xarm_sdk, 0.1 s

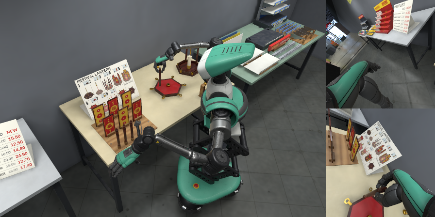R 430 -340 228, -1 1 -100, 100 -4 -1, 10, tips 15 34 124, 24 58 125, 6 60 125, -10 41 60, -21 40 54. L 494 553 330, 1 0 -100, -89 -45 -1, 96, tips 15 12 123, 21 -106 124, 4 -106 125, -13 -107 122, -28 -104 102. Base. Camera 290 1180 1323, 5 -72 -69, -100 -10 3
right.set_servo_cartesian([429.6, -340.5, 228.3, -179.6, -0.6, 87.6])
right.set_gripper_position(91)
right.move_thumb(15.1, 34.1, 123.9)
right.move_index(23.9, 58.4, 125.0)
right.move_middle(6.5, 60.3, 124.9)
right.move_ring(-9.8, 40.9, 60.3)
right.move_little(-21.3, 40.2, 54.4)
left.set_servo_cartesian([493.8, 553.3, 330.2, -179.5, -0.2, -63.5])
left.set_gripper_position(850)
left.move_thumb(15.1, 12.0, 123.1)
left.move_index(21.1, -105.7, 124.2)
left.move_middle(4.0, -106.2, 125.3)
left.move_ring(-12.5, -106.9, 121.6)
left.move_little(-28.1, -104.4, 102.2)
base.move(0.0, 0.0, 0.0)

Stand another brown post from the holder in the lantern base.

right.set_servo_cartesian([415.3, -393.4, 230.0, -179.6, -0.6, 87.2])
right.set_gripper_position(0)
right.move_thumb(15.3, 38.6, 122.6)
right.move_index(23.5, 56.4, 124.3)
right.move_middle(6.4, 58.6, 124.5)
right.move_ring(-9.8, 41.9, 59.3)
right.move_little(-20.6, 39.6, 54.7)
left.set_servo_cartesian([493.8, 553.4, 330.4, -179.4, -0.2, -63.5])
